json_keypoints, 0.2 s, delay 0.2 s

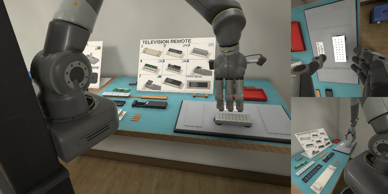R 515 -285 126, 21 -6 -98, -95 -27 -18, 80, tips 0 -53 176, 30 50 178, 0 50 178, -30 50 178. Base. Camera -167 -505 463, 66 62 -42, 66 -75 -8
{"arm": {"points": [490.4, -277.4, 243.1, 562.1, -271.6, 134.9, 468.0, -298.7, 116.9], "thumb": [0.0, -53.0, 175.8], "index": [30.3, 49.9, 178.0], "middle": [0.0, 49.9, 178.0], "ring": [-30.3, 50.2, 178.0]}, "base": [0.0, 0.0, 0.000]}

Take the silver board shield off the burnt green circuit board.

{"arm": {"points": [517.6, -284.2, 220.0, 563.6, -262.9, 100.4, 473.7, -305.6, 99.6], "thumb": [0.0, -53.1, 175.8], "index": [30.3, 50.2, 178.0], "middle": [0.0, 50.2, 178.0]}, "base": [0.1, 0.0, 0.000]}
